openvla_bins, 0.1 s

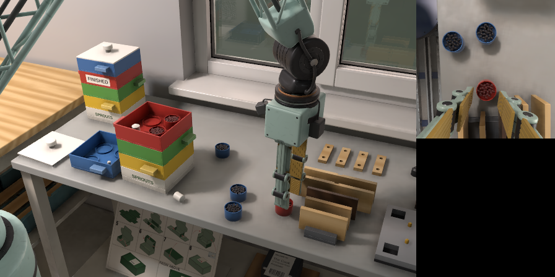R 186 121 1078, 2 85 53, 58 -44 68, 50. Base. Camera 739, -3 -85 -52

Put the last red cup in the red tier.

128 128 128 128 128 128 72 128 128 128
